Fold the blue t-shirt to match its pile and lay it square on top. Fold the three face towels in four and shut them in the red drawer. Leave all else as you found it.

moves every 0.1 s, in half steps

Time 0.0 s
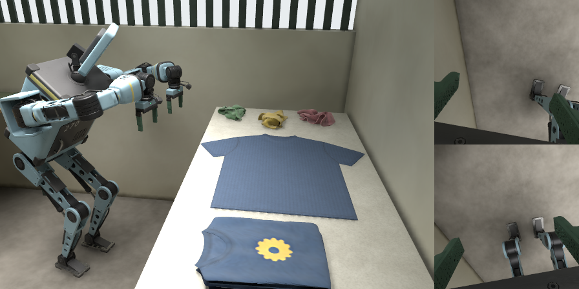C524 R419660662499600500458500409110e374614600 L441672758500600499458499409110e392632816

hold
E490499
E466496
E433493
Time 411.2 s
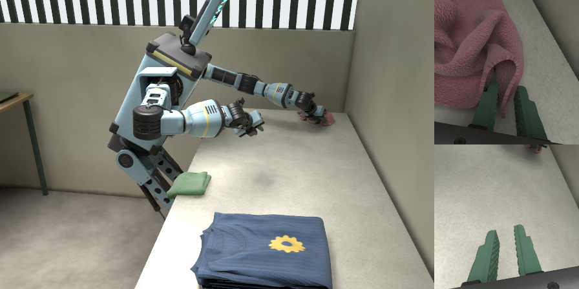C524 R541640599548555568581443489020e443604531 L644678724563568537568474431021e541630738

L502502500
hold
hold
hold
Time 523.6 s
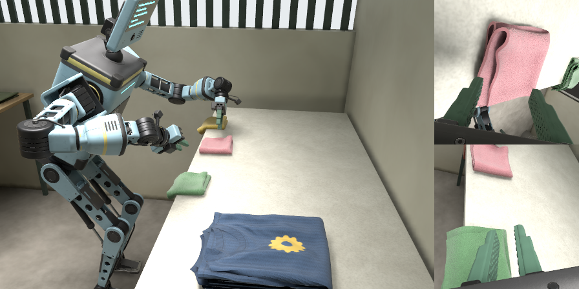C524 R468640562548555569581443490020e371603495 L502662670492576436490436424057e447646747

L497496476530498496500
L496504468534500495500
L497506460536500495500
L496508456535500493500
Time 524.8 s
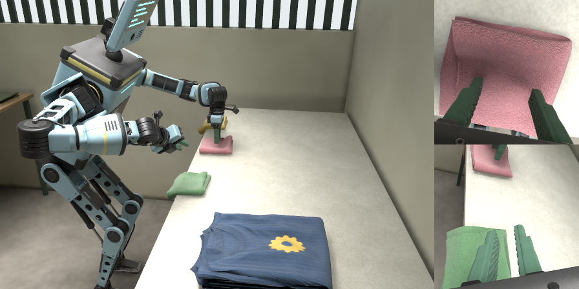C524 R468640562548555569581443489020e371603495 L500673649499600495488495401057e465634718

L501540490512500498500
L499524494508500499500
hold
L500500500
hold
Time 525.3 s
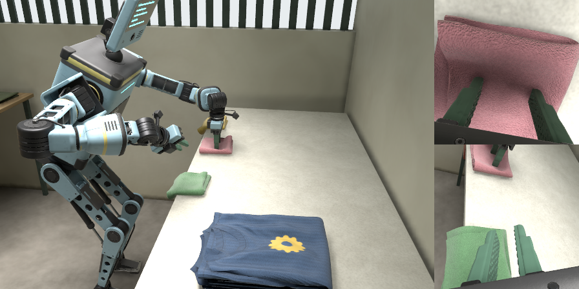C524 R468640562548555569581443490020e371603495 L500678648500600500488500401057e465635715

L500502500
L500504500
L500506500
hold
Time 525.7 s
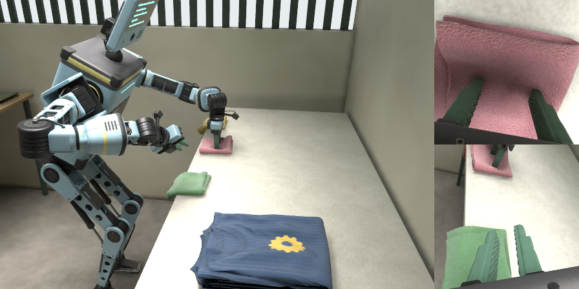C524 R468640562548555569581443489020e371603495 L500678648500600500488500401057e465636715

hold
hold
L500504500
L500506500
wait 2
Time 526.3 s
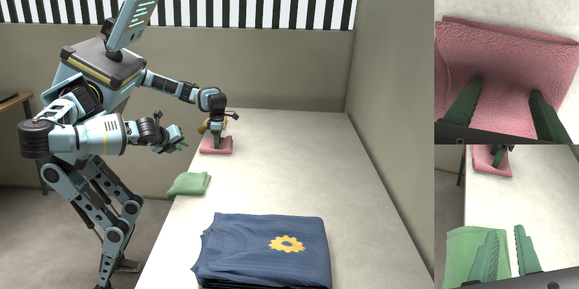C524 R468640562548555569581443489020e371603495 L500679648500600500488500401057e465636715

L494504497
L485504496
L479504493500502500500
L475504491
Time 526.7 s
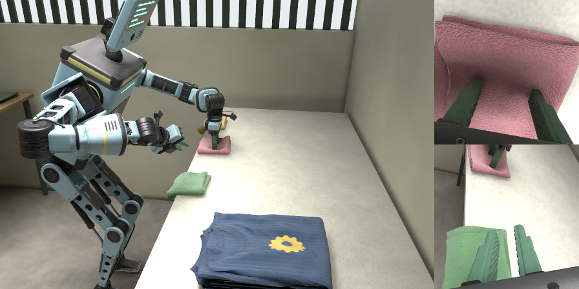C524 R468640562548555569581443489020e371603495 L497679647500600500487500401057e465636715

L470504490
L466504488500502502500
L464504487
L464504487498502500500e503496504
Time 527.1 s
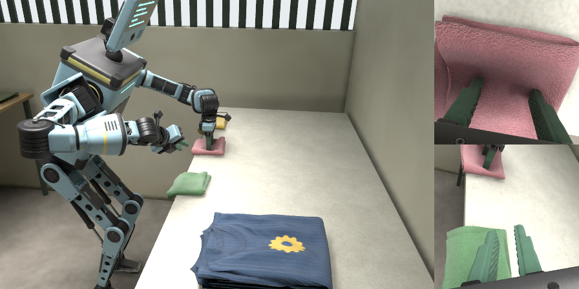C524 R468640562548555569581443489020e371603495 L490679645500600500486500401057e464638715

L468504490500504500500e505488507
L473504494e504490503
L477504493e500496500
L481502494
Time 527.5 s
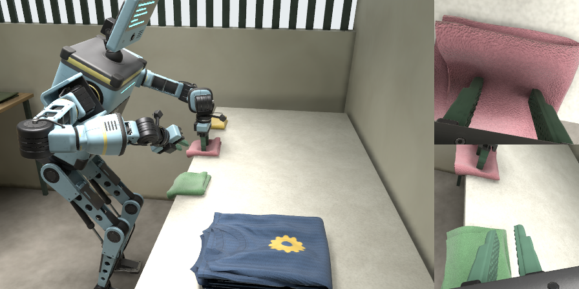C524 R468640562548555569581443489020e371603495 L485678643500600500485500401057e465636716

L487504496
hold
hold
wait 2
L498484500500502500490e508480503
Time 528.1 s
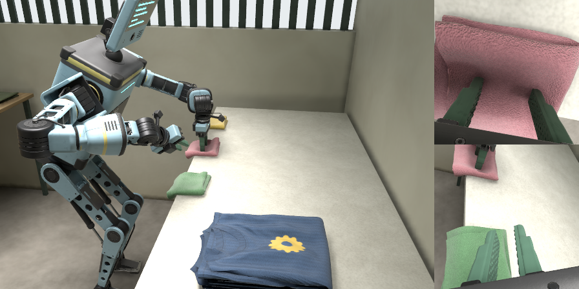C524 R468640562548555569581443489020e371603495 L484678643500600500484500401057e464636715

L500466500500502500490e515462506
L500460500500500500490e515462504
L500464500e511466505
L502472502500506498490e511462507
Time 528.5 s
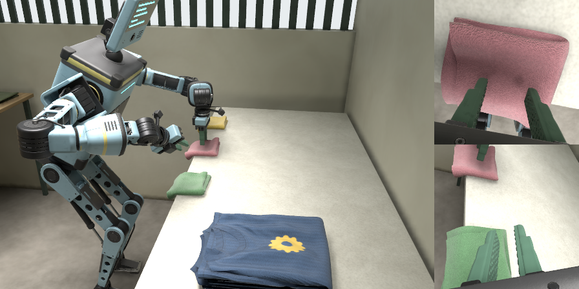C524 R468640562548555569581443490020e371603495 L484671643500600500484500401047e467629716

L504480503501514492500e507468509
L503484508503520490500
L503482510502522488500
L504482516502522486500
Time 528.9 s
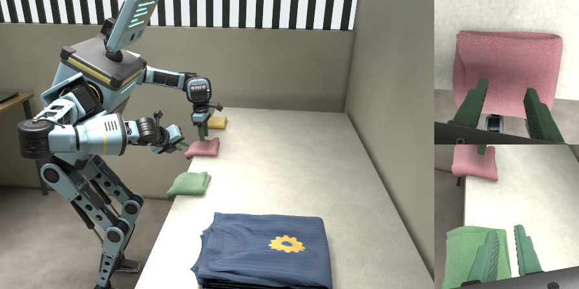C524 R468640562548555569581443489020e371603495 L485666645509600500469503405045e468623718

L505482520502524486500
L505484524504526483500
L506486527504528483500
L506488531504530483500
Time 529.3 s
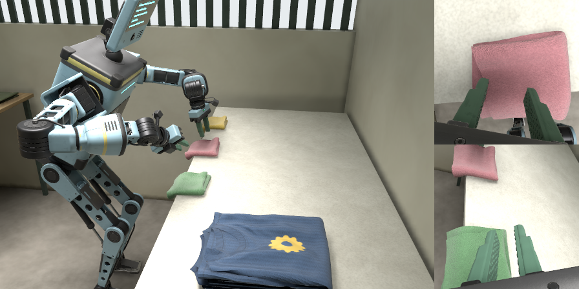C524 R468640562548555569581443489020e371603495 L486663649520598500454509412045e468620725

L506488533504530481500
L506492533504532481500
L506494531506532481500
L506494531509530479500
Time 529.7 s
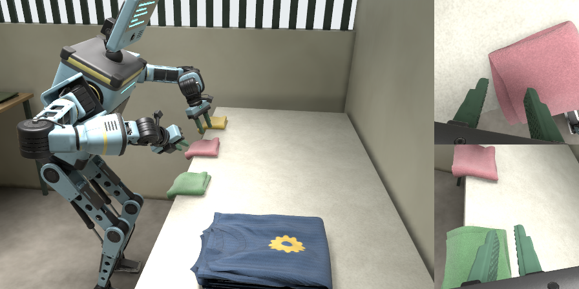C524 R468640562548555569581443489020e371603495 L488661657535593496435522427045e465618734

L506496531513528476500
L506496531515526476500
L506496529515524478500
L506496527513524480500
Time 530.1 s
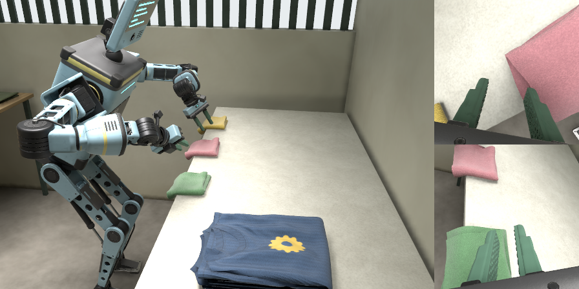C524 R468640562548555569581443489020e371603495 L489661664551586497427541445045e462616741

L506496527513524480500
L503496526513522480500
L503496524512520482500
L505498522510518483500
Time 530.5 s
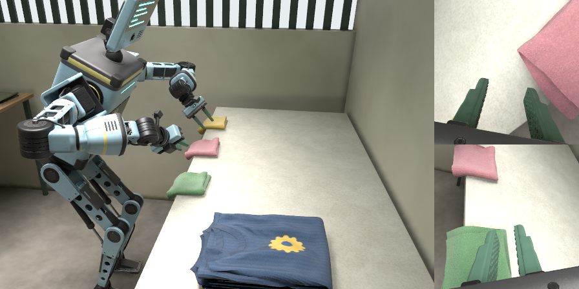C524 R468640562548555569581443489020e371603495 L490660669561579496426554459045e459615747

L505498520510516485500
L502498518508516487500
L502498518508514487500
L502498516509512489500
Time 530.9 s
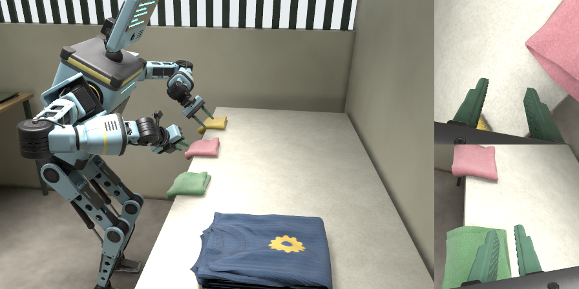C524 R468640562548555569581443489020e371603495 L491659673569572493429566473045e455615753

L502498514507512489500
L502498512505512489500
L502498512505510491500
L501498508503506496500
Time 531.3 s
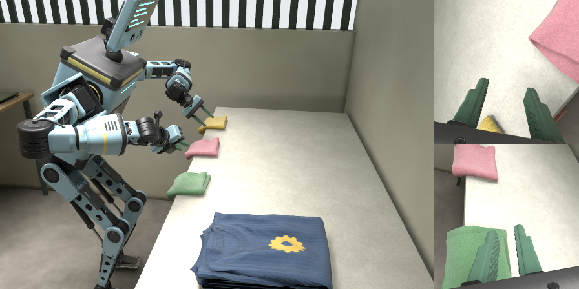C524 R468640562548555569581443489020e371603495 L491659676573567491432571482045e452615757

hold
hold
hold
B496504500
B490510500
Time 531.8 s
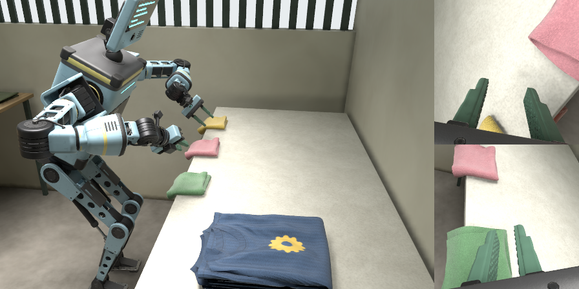C524 R468641563548555569581443489020e370603496 L491659677573567490432571482045e451614758

B482517500
B475523501
B470528501
B466531501
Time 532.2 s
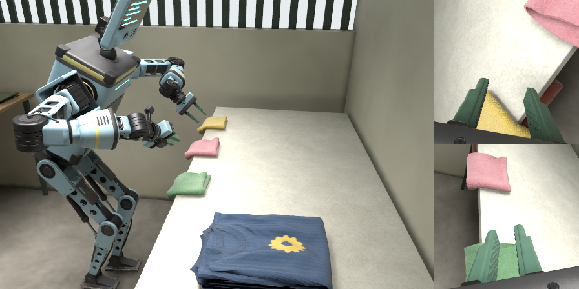C524 R458640575547555569581443490020e362603506 L480659689573567490432571482045e442614769

B464533501
B464533501
B465533501
B467530501
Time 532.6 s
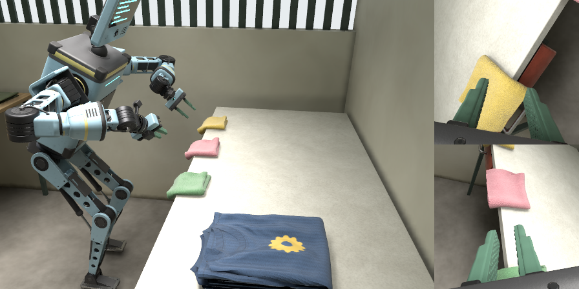C524 R445640592547555569581443490020e349603523 L467659706573567491432571482045e428614786

B471526500
B477521500
B484515500
L504502498 B491508501
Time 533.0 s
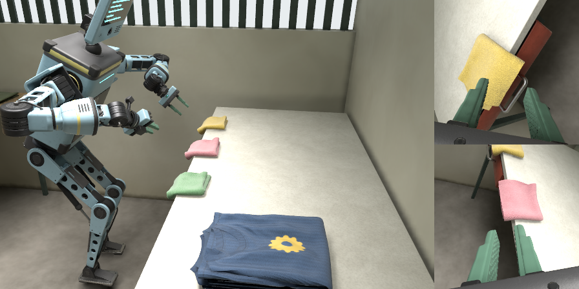C524 R437640602547555569581442490020e340603533 L459659716573567490432571482045e419614797

hold
hold
hold
hold
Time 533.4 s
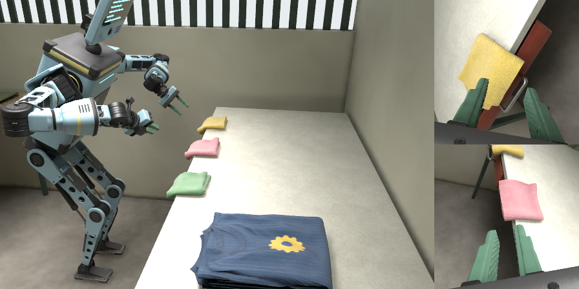C524 R437640602547555569581443490020e340603534 L459659716573567491432571482045e418614797

hold
hold
hold
E500501
E500516
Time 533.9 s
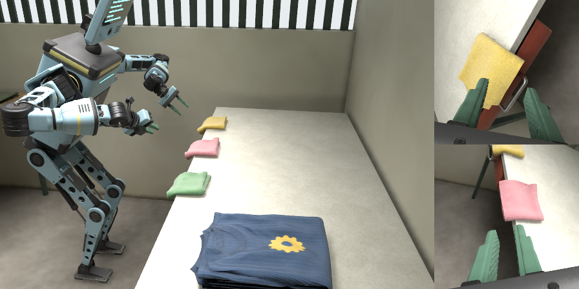C524 R437640602547555569581443490020e339603534 L458659716573567491432571482045e418614797

E500544
E500574
E500593
E500590
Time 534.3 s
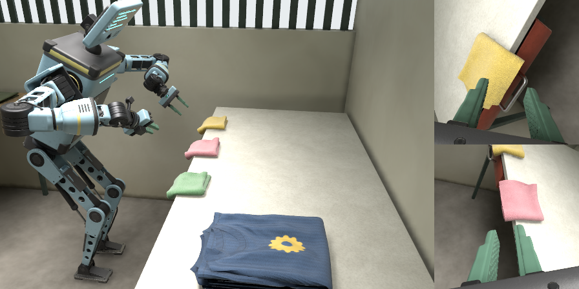C524 R437640602547555569581443490020e339603534 L458659716573567491432571482045e418614797

E500567
hold
hold
hold
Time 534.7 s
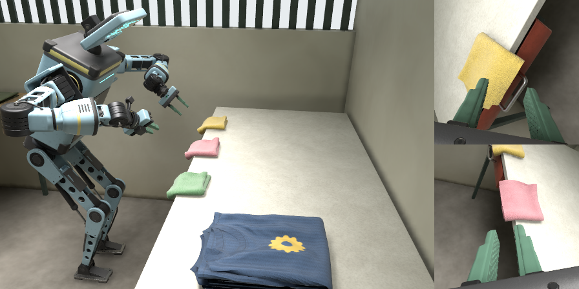C524 R437640602547555569581443490020e339603534 L458659716573567491432571482045e418614797

hold
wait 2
L500502500
L499516504501502494500
L497532510504504487500
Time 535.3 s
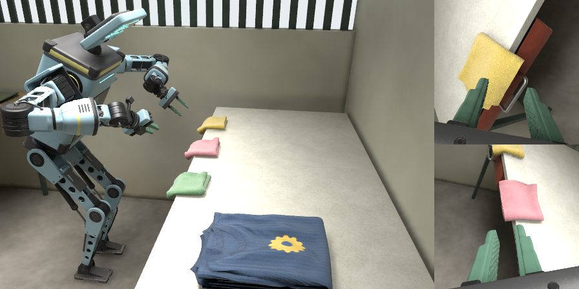C524 R437640602547555569581443490020e339603534 L458661717575565491434574483045e418616798

L496546517506506483500
L496556519508508481500
L495568521509510477500
L495576525511510472500e475544509
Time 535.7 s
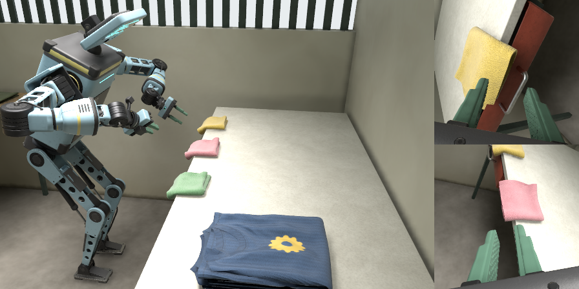C524 R437640602547555569581443490020e339603534 L458675721584553490446584492045e413624800

L495580525508510471500e476544505
L495578523509508473500e480546499
L494572519509506477500e485544492
L496562515508504481500e491538489
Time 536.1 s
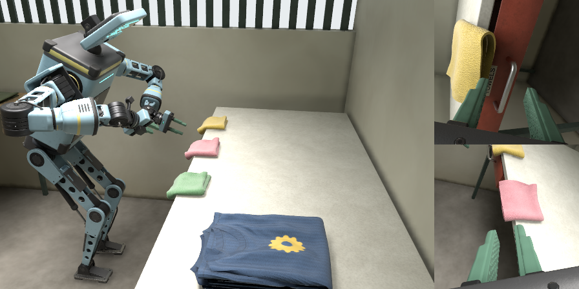C524 R437640602547555569581443490020e339603534 L457691726592537489463593501045e409633800

L498550512504504485500e493530491
L499540510504504487500e495524493
L499522506
hold
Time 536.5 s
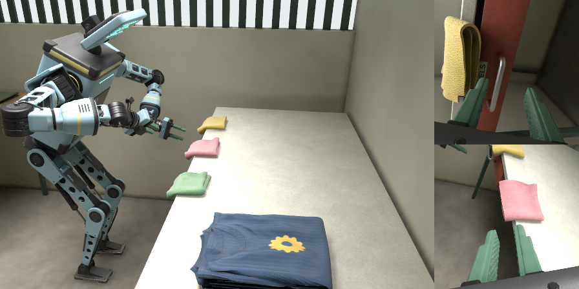C524 R437640602547555569581443490020e339603534 L457698728594531488470595504045e407639798

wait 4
L502500500
hold
hold
hold
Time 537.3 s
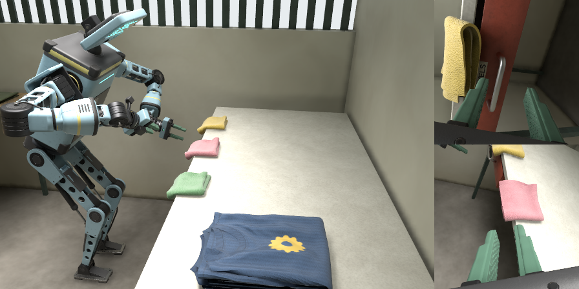C524 R437640602547555569581443490020e339603534 L457698728594531488469595504045e408639798

L509502507500500500492
L516504514
L522506517
L527508519500502500500
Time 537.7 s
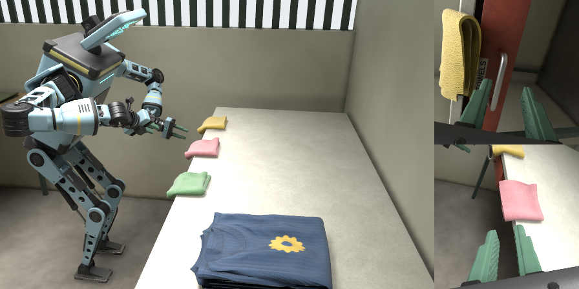C524 R437640602547555569581443490020e339603534 L461699731594531488470595504037e407637799

L531510520
L537512522
L543512519500502500500
L546512516e510488497
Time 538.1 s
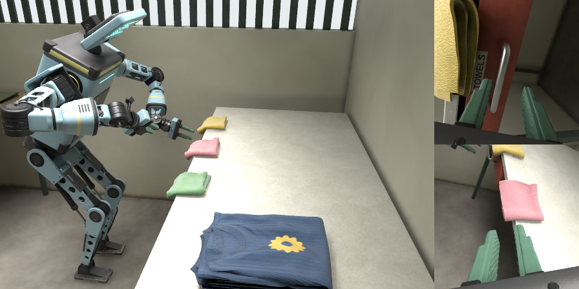C524 R437640602547555569581443490020e339603534 L468701735594530487470595504037e407636801

L550510510e515490490
L549510504500502502500e517494488
L547512502
L544510498
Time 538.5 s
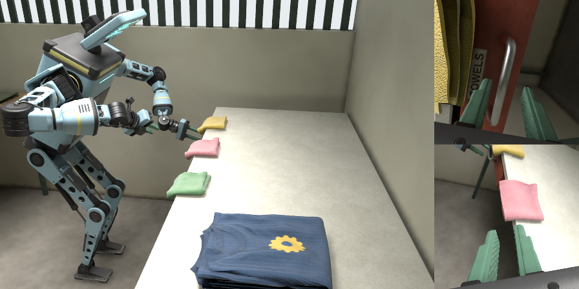C524 R437640602547555569581443490020e340603534 L478703737594531486469595504037e410634798

L538508495
L532506496
L526508497
L522506495
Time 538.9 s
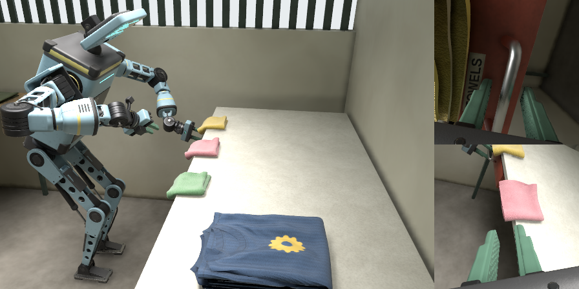C524 R437640602547555569581443490020e339603534 L486705736594531486469595504037e413636795

L512504497
L504500499
hold
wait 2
L500500500502500500464
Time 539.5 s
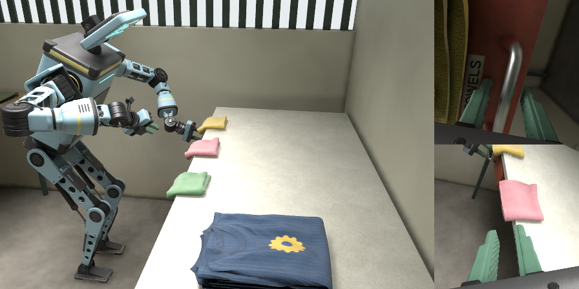C524 R437640602547555569581443490020e339603534 L487705735594531486469595504037e413636794

hold
hold
L500500500
L498502500500500500500
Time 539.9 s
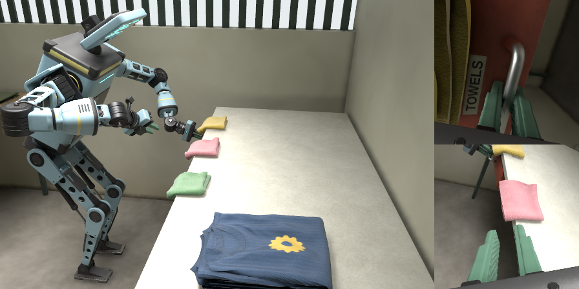C524 R437640602547555569581443490020e339603534 L488705735594531486470595504012e413636794

hold
L500502500
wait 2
L492502501
L484502502
L478502503
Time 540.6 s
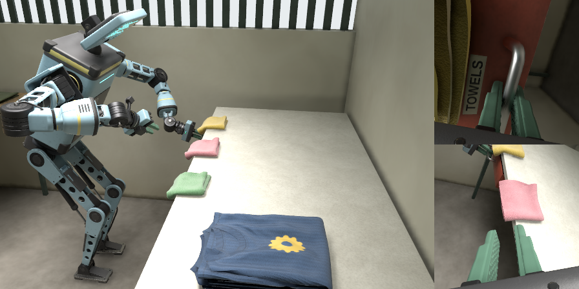C524 R437640602547555569581443490020e339603534 L487705735594531486470595504012e413636795

L476502505e497496506
L472502506
L470500506
L469502506
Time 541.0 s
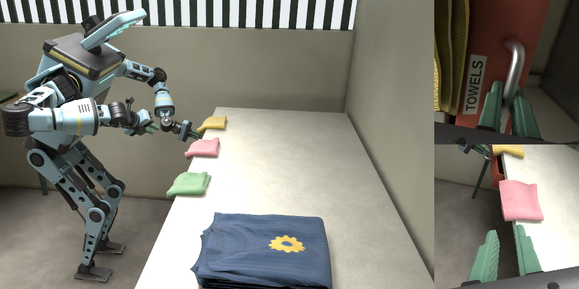C524 R437640602547555569581443490020e339603534 L481705736594531486470595504012e411636796

L465500507
L461500507
L459500507
L459500507e487498512
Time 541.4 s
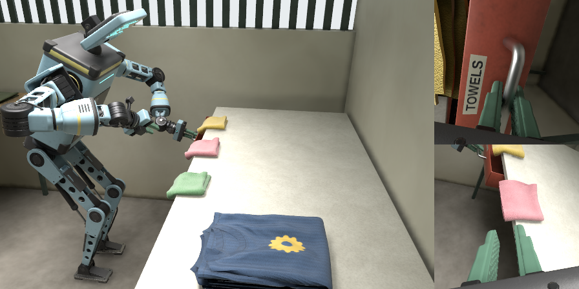C524 R437640602547555569581443490020e339603534 L473705737594531486470595504012e408636799

L457500508e487496512
L457500508e486498514
L455500508e484500514
L457500508e484500514
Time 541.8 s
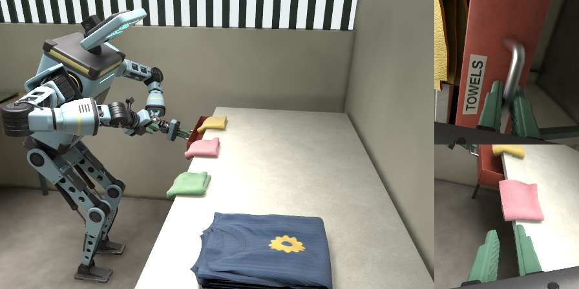C524 R437640602547555569581443490020e339603534 L464705739594531486470595504012e405636802

L459500507500500500500e485500512
L461500507
L465500507
L469500506
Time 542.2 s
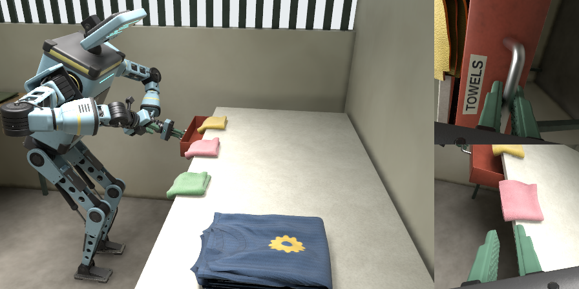C524 R437640602547555569581443490020e339603534 L456705740594531486470595504012e402637804

L470500506
L474500505
L476500505
L480500504
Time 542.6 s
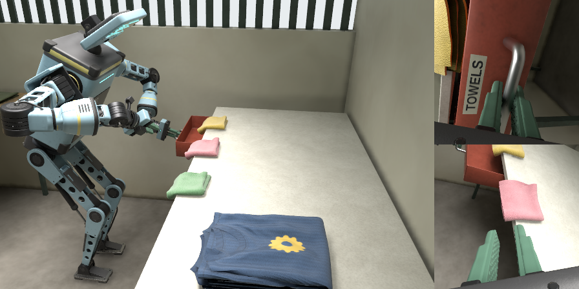C524 R437640602547555569581443490020e339603534 L450705741594531486470595504012e399637805

L482500504
L488500503
hold
hold
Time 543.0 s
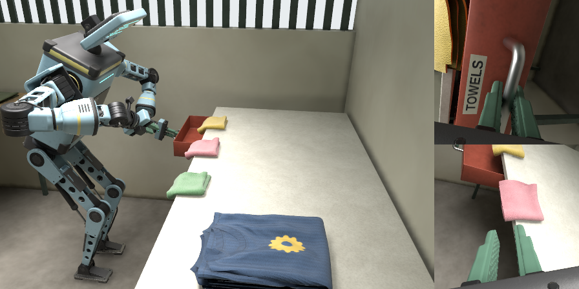C524 R437640602547555569581443490020e339603534 L448705741594531486470595504012e398637806

hold
L492500503
L486500504
L480500504
L478500505e499498504
